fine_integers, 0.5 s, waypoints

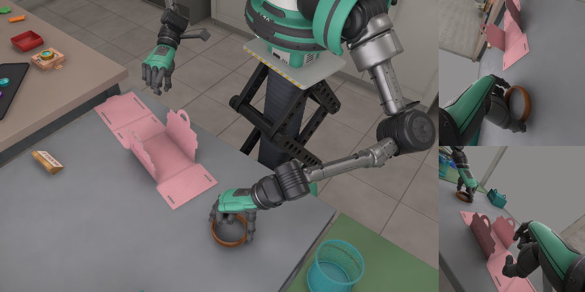R 412 -79 119, 34 27 -90, 71 56 43, 22, tips 16 21 107, 17 73 108, 6 44 75, -10 40 66, -21 39 59. L 480 328 20, 30 13 -95, -41 91 -1, 59, tips 15 4 125, 15 -95 125, 6 -44 68, -10 -40 60, -21 -40 54. Base. Camera 754 658 762, -40 -55 -73, -80 60 0
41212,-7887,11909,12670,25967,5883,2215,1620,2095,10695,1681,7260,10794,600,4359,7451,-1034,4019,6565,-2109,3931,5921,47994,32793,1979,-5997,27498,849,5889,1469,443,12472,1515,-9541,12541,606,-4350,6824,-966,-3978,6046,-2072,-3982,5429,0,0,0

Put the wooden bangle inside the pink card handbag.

41213,-7888,11909,12669,25967,5883,2247,1619,2101,10693,1633,7299,10803,599,4360,7488,-1040,4018,6555,-2136,3955,5903,48114,30813,4602,-5181,27651,716,4433,1501,-1006,12635,1563,-8161,12656,607,-4353,6332,-970,-4032,5789,-2121,-4087,5188,5,4,0
